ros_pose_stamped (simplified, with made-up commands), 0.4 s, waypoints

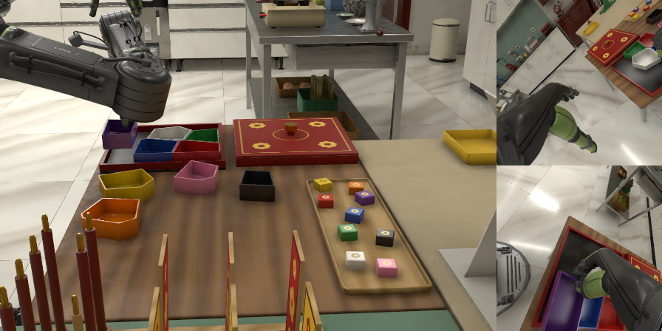R 384 -65 80, -20 -21 -96, 64 71 -29, 0, tips 15 39 124, 24 53 125, 6 53 125, -10 43 56, -22 42 51. L 500 275 275, 1 0 -100, -82 57 0, 96, tips 15 12 123, 21 -106 124, 4 -106 125, -13 -107 122, -28 -104 102. Base. Camera -78 -1327 495, 49 79 -37, 85 -53 -1
right_pose: {position: {x: 0.3836, y: -0.0648, z: 0.0799}, orientation: {x: -0.354, y: -0.924, z: 0.135, w: 0.054}}
right_gripper: {position: 0.0000}
right_thumb: {thumb_x: 0.0150, thumb_y: 0.0390, thumb_z: 0.1240}
right_index: {index_x: 0.0240, index_y: 0.0526, index_z: 0.1254}
right_middle: {middle_x: 0.0064, middle_y: 0.0533, middle_z: 0.1250}
right_ring: {ring_x: -0.0099, ring_y: 0.0433, ring_z: 0.0557}
right_little: {little_x: -0.0218, little_y: 0.0418, little_z: 0.0509}
left_pose: {position: {x: 0.4996, y: 0.2753, z: 0.2749}, orientation: {x: -0.466, y: 0.885, z: -0.001, w: 0.003}}
left_gripper: {position: 0.0960}
left_thumb: {thumb_x: 0.0151, thumb_y: 0.0120, thumb_z: 0.1231}
left_index: {index_x: 0.0211, index_y: -0.1057, index_z: 0.1242}
left_middle: {middle_x: 0.0040, middle_y: -0.1062, middle_z: 0.1253}
left_ring: {ring_x: -0.0125, ring_y: -0.1069, ring_z: 0.1215}
left_little: {little_x: -0.0281, little_y: -0.1044, little_z: 0.1022}
base: {forward: 0.0000, left: 0.0000, turn_left: 0.000}

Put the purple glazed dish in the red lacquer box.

right_pose: {position: {x: 0.3847, y: -0.0631, z: 0.0659}, orientation: {x: -0.355, y: -0.924, z: 0.132, w: 0.053}}
right_thumb: {thumb_x: 0.0172, thumb_y: 0.0549, thumb_z: 0.1180}
right_index: {index_x: 0.0220, index_y: 0.0448, index_z: 0.1224}
right_middle: {middle_x: 0.0055, middle_y: 0.0469, middle_z: 0.1214}
right_ring: {ring_x: -0.0100, ring_y: 0.0436, ring_z: 0.0555}
right_little: {little_x: -0.0215, little_y: 0.0418, little_z: 0.0509}
left_pose: {position: {x: 0.4999, y: 0.2745, z: 0.2751}, orientation: {x: -0.466, y: 0.885, z: -0.001, w: 0.004}}
base: {forward: -0.0002, left: -0.0002, turn_left: 0.001}
